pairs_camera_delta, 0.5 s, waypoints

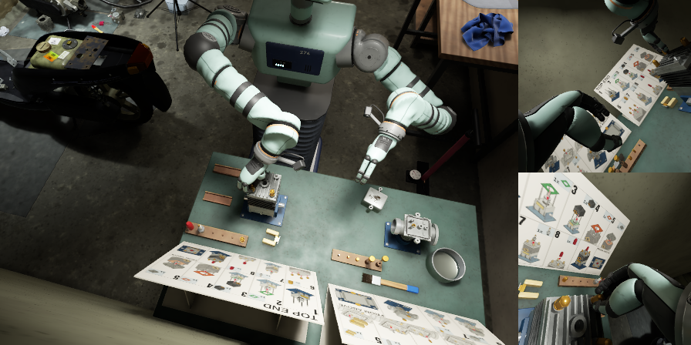R -19 40 840, 1 45 89, -84 49 -24, 8, tips 10 27 105, 20 49 105, 5 47 106. L 273 5 815, -22 74 63, 46 -49 74, 37, tips 12 -14 105, 17 -64 105, 4 -64 106. Base. Camera 969, -1 -46 -89

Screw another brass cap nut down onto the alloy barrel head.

R: position x=-1 y=+0 z=+0 rotation rx=-0.9 ry=-28.8 rz=-55.9 grip=+14 thumb thumb_x=+2 thumb_y=-6 thumb_z=-1 index index_x=+0 index_y=+7 index_z=+0 middle middle_x=+0 middle_y=+10 middle_z=-1 | L: position x=-1 y=-1 z=+0 rotation rx=-0.1 ry=+0.1 rz=-0.1 grip=-1 thumb thumb_x=+0 thumb_y=+0 thumb_z=+0 index index_x=+0 index_y=+0 index_z=+0 middle middle_x=+0 middle_y=+0 middle_z=+0 | base forward=+0 left=+0 turn_left=+0.0
